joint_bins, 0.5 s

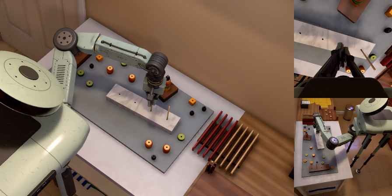R joints -41 108 79 115 -112 -92 -98, 621 -143 110, 0 0 -100, 38 -93 0, 4. Torso joints 592. Base. Camera -278 -679 1649, 48 30 -82, 60 -80 6

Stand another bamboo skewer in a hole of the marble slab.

128 125 132 131 133 131 127 0 128 128 128 128
